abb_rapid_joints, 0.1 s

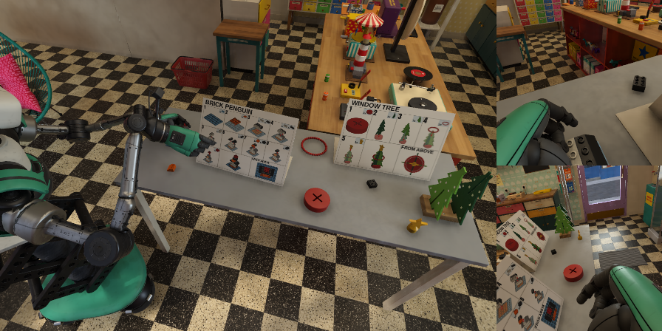R joints 78 58 -34 110 -143 98 -71, 609 -348 335, 68 24 -70, 34 -94 0, 29, tips 15 16 124, 15 77 125, 7 43 74, -10 40 66, -21 39 60. L joints 58 13 -42 85 12 -71 83, 686 17 70, 29 -47 -83, -87 -50 -2, 60, tips 15 4 125, 15 -98 126, 6 -43 73, -9 -40 64, -21 -38 58. Torso joints 190. Base. Camera 320 -923 929, 42 51 -75, 78 -63 1
T_ROB_R: MoveAbsJ [77.7,58.4,-33.6,109.5,-143.2,97.8,-71.3], vmax, fine, tool0;
T_ROB_R: g_MoveTo 28.8;
T_ROB_R: Set_thumb [15.1,16.4,124.3];
T_ROB_R: Set_index [14.7,77.2,125.3];
T_ROB_R: Set_middle [6.6,43.1,73.8];
T_ROB_R: Set_ring [-10.2,39.8,66.1];
T_ROB_R: Set_little [-21.3,39.4,59.7];
T_ROB_L: MoveAbsJ [57.9,13.0,-42.4,84.8,11.9,-71.5,83.3], vmax, fine, tool0;
T_ROB_L: g_MoveTo 59.9;
T_ROB_L: Set_thumb [15.0,4.2,125.0];
T_ROB_L: Set_index [14.8,-98.0,125.6];
T_ROB_L: Set_middle [6.1,-43.4,73.0];
T_ROB_L: Set_ring [-9.5,-40.3,64.2];
T_ROB_L: Set_little [-20.7,-38.1,58.0];
Set_torso [190.1];
Set_base [0.0,0.0,0.0];

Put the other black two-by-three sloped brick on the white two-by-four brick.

T_ROB_R: g_MoveTo 28.9;
T_ROB_R: Set_thumb [15.1,16.7,124.3];
T_ROB_R: Set_middle [6.6,43.2,73.9];
T_ROB_R: Set_ring [-10.2,39.7,66.0];
T_ROB_R: Set_little [-21.0,39.5,59.7];
T_ROB_L: MoveAbsJ [58.8,12.8,-41.9,85.4,12.4,-73.0,82.9], vmax, fine, tool0;
T_ROB_L: g_MoveTo 63.8;
T_ROB_L: Set_thumb [15.2,7.1,124.7];
T_ROB_L: Set_index [14.8,-100.6,125.8];
T_ROB_L: Set_middle [6.1,-43.4,73.8];
T_ROB_L: Set_ring [-9.5,-40.3,66.0];
T_ROB_L: Set_little [-20.1,-38.1,58.4];
Set_base [0.1,0.0,0.0];
